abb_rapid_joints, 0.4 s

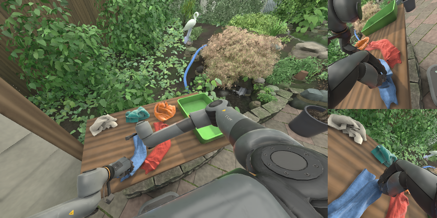R joints 56 37 -94 98 17 -64 101, 539 -13 88, -1 0 -100, 100 0 -1, 0, tips 17 45 121, 24 54 124, 6 55 124, -13 51 121. L joints 26 72 -86 131 3 -31 46, 332 104 90, 1 1 -100, -57 82 0, 0, tips 17 -44 121, 24 -57 124, 6 -55 123, -13 -52 121. Torso joints 773. Base. Camera 125 -26 748, 64 -23 -73, -33 -94 0
T_ROB_R: MoveAbsJ [56.5,36.7,-94.3,98.3,17.3,-64.3,101.2], vmax, fine, tool0;
T_ROB_R: g_MoveTo 0.0;
T_ROB_R: Set_thumb [16.8,45.1,120.7];
T_ROB_R: Set_index [24.1,53.8,123.6];
T_ROB_R: Set_middle [5.6,55.1,123.8];
T_ROB_R: Set_ring [-13.0,51.4,121.2];
T_ROB_L: MoveAbsJ [26.0,72.5,-86.1,130.8,3.2,-30.8,45.8], vmax, fine, tool0;
T_ROB_L: g_MoveTo 0.0;
T_ROB_L: Set_thumb [17.1,-43.8,120.8];
T_ROB_L: Set_index [24.4,-56.6,124.2];
T_ROB_L: Set_middle [5.6,-54.9,123.1];
T_ROB_L: Set_ring [-13.0,-51.7,121.2];
Set_torso [773.4];
Set_base [0.0,0.0,0.0];

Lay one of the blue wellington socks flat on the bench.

T_ROB_R: MoveAbsJ [56.9,32.8,-95.6,92.9,17.5,-62.6,102.1], vmax, fine, tool0;
T_ROB_R: Set_thumb [19.0,54.4,116.7];
T_ROB_R: Set_index [23.2,46.3,120.6];
T_ROB_R: Set_middle [5.6,51.8,122.5];
T_ROB_R: Set_ring [-13.0,51.4,121.3];
T_ROB_L: MoveAbsJ [25.4,72.6,-85.8,127.4,3.2,-27.2,45.3], vmax, fine, tool0;
T_ROB_L: Set_thumb [19.1,-53.7,116.8];
T_ROB_L: Set_index [23.4,-48.0,121.0];
T_ROB_L: Set_middle [5.6,-52.3,121.9];
T_ROB_L: Set_ring [-13.1,-51.7,121.2];
